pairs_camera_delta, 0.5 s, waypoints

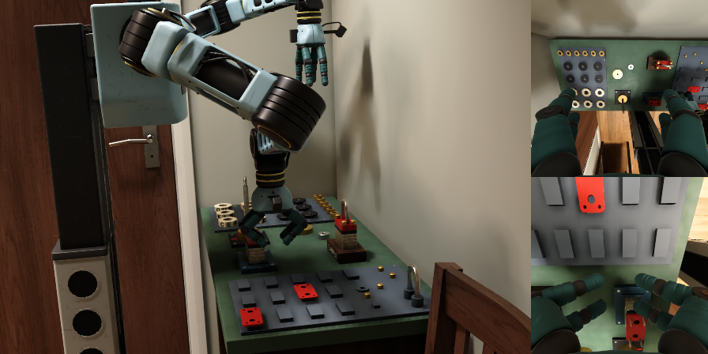R 18 146 1376, 5 97 22, -99 8 -13, 32, tips 19 -24 109, 19 24 109, -19 24 109, -19 -24 109. L 114 -241 1621, 5 98 21, 14 20 -97, 112, tips 19 66 131, 19 -66 131, -19 -66 131, -19 66 131. Base. Camera 1305, -5 -98 -21

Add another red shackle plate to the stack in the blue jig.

R: position x=+54 y=+56 z=-109 rotation rx=-0.3 ry=+0.1 rz=+0.0 grip=+1 thumb thumb_x=+0 thumb_y=+0 thumb_z=+0 index index_x=+0 index_y=+0 index_z=+0 middle middle_x=+0 middle_y=+0 middle_z=+0 ring ring_x=+0 ring_y=+0 ring_z=+0 | L: position x=+0 y=+0 z=+0 rotation rx=+0.1 ry=+0.0 rz=-0.1
